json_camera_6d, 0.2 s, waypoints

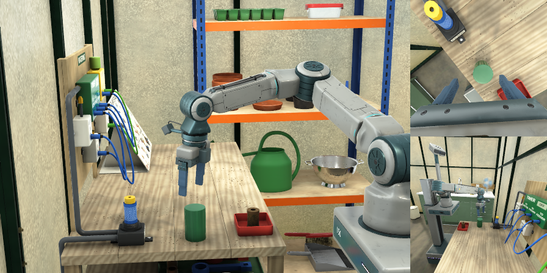R -38 134 1516, -7 96 29, 45 -23 87, 86. Base. Camera 650, -2 -97 -24
{"arm": {"position": [-0.038, 0.134, 1.516], "rotation": [-0.893, -0.187, 0.410, 0.446, -0.228, 0.866], "gripper": 0.086}, "base": [0.000, 0.000, 0.000]}

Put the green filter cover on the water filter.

{"arm": {"position": [-0.015, 0.159, 1.523], "rotation": [-0.879, -0.116, 0.462, 0.477, -0.229, 0.849], "gripper": 0.086}, "base": [0.000, 0.000, 0.000]}
